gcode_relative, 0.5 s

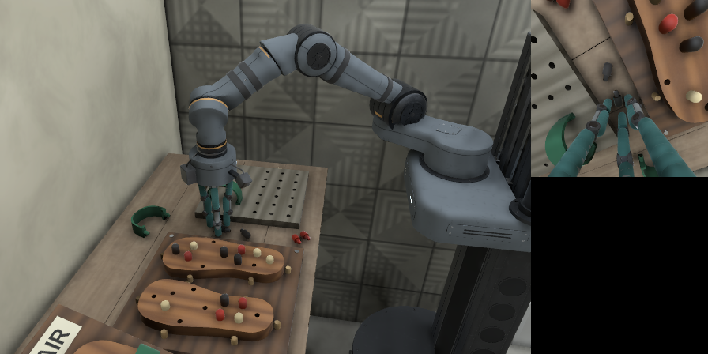R 592 151 4, 0 0 -100, -25 97 0, 30. Camera 340 926 648, 15 -83 -54, -98 -17 0

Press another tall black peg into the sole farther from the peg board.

G91 G1 X0.1 Y0.0 Z0.7 A0.0 B0.0 C0.0 S17.3
